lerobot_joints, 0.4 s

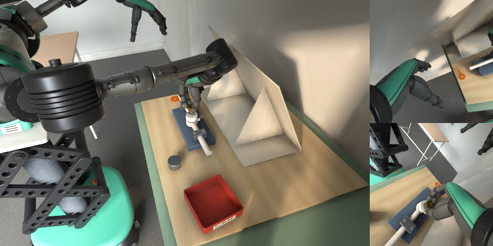R joints -55 123 56 75 144 -81 -91, 517 -305 114, -1 -1 -100, -15 99 -1, 18, tips 16 30 125, 24 63 125, 6 64 125, -10 43 56, -22 42 51. L joints 115 18 -78 98 71 -97 77, 496 -41 261, 0 0 -100, -100 0 0, 96, tips 15 12 123, 21 -106 124, 4 -106 125, -13 -107 122, -28 -104 102. Torso joints 218. Camera 269 -786 533, 31 67 -67, 89 -46 -5
{"right_j1.pos": -55.1, "right_j2.pos": 123.3, "right_j3.pos": 55.6, "right_j4.pos": 75.5, "right_j5.pos": 143.7, "right_j6.pos": -80.9, "right_j7.pos": -90.8, "right_grip.pos": 19, "right_thumb_x.pos": 16.4, "right_thumb_y.pos": 30.4, "right_thumb_z.pos": 124.7, "right_index_x.pos": 23.8, "right_index_y.pos": 62.6, "right_index_z.pos": 125.4, "right_middle_x.pos": 5.7, "right_middle_y.pos": 63.8, "right_middle_z.pos": 125.4, "right_ring_x.pos": -10.3, "right_ring_y.pos": 42.8, "right_ring_z.pos": 56.2, "right_little_x.pos": -22.0, "right_little_y.pos": 41.6, "right_little_z.pos": 50.8, "left_j1.pos": 115.1, "left_j2.pos": 18.3, "left_j3.pos": -78.4, "left_j4.pos": 98.2, "left_j5.pos": 71.1, "left_j6.pos": -97.3, "left_j7.pos": 76.7, "left_grip.pos": 100, "left_thumb_x.pos": 15.1, "left_thumb_y.pos": 12.0, "left_thumb_z.pos": 123.1, "left_index_x.pos": 21.1, "left_index_y.pos": -105.7, "left_index_z.pos": 124.2, "left_middle_x.pos": 4.0, "left_middle_y.pos": -106.2, "left_middle_z.pos": 125.3, "left_ring_x.pos": -12.5, "left_ring_y.pos": -106.9, "left_ring_z.pos": 121.6, "left_little_x.pos": -28.1, "left_little_y.pos": -104.4, "left_little_z.pos": 102.2, "t1.pos": 217.9}

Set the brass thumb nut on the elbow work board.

{"right_j1.pos": -38.8, "right_j2.pos": 103.5, "right_j3.pos": 47.6, "right_j4.pos": 99.8, "right_j5.pos": 126.6, "right_j6.pos": -62.9, "right_j7.pos": -51.4, "right_grip.pos": 3, "right_thumb_x.pos": 16.3, "right_thumb_y.pos": 44.5, "right_thumb_z.pos": 119.7, "right_index_x.pos": 22.4, "right_index_y.pos": 54.4, "right_index_z.pos": 122.8, "right_middle_x.pos": 5.4, "right_middle_y.pos": 55.4, "right_middle_z.pos": 121.7, "right_ring_x.pos": -10.7, "right_ring_y.pos": 42.3, "right_ring_z.pos": 55.9, "right_little_x.pos": -21.6, "right_little_y.pos": 41.6, "right_little_z.pos": 50.7, "left_j1.pos": 115.1, "left_j2.pos": 18.3, "left_j3.pos": -78.4, "left_j4.pos": 98.2, "left_j5.pos": 71.1, "left_j6.pos": -97.3, "left_j7.pos": 76.7, "left_grip.pos": 100, "left_thumb_x.pos": 15.1, "left_thumb_y.pos": 12.0, "left_thumb_z.pos": 123.1, "left_index_x.pos": 21.1, "left_index_y.pos": -105.7, "left_index_z.pos": 124.2, "left_middle_x.pos": 4.0, "left_middle_y.pos": -106.2, "left_middle_z.pos": 125.3, "left_ring_x.pos": -12.5, "left_ring_y.pos": -106.9, "left_ring_z.pos": 121.6, "left_little_x.pos": -28.1, "left_little_y.pos": -104.4, "left_little_z.pos": 102.2, "t1.pos": 217.9}
